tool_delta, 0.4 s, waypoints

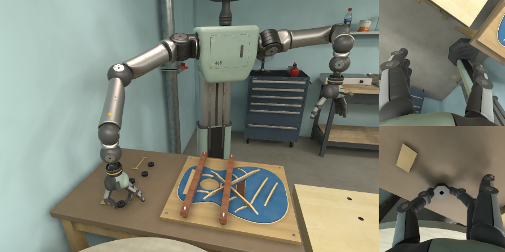R -299 645 698, 0 100 0, 90 0 43, 25, tips 0 -23 144, 23 86 142, 0 20 146, -23 86 142. L 643 394 982, 1 100 1, -98 1 -17, 126, tips 0 76 145, 23 -74 147, 0 -74 147, -23 -74 147. Base. Camera 670, -1 41 91, 100 3 0

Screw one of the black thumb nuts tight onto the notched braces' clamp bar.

R476527456500500466485t500519493i500504497m500473488r500496502 L500500500500500500500 B500500500
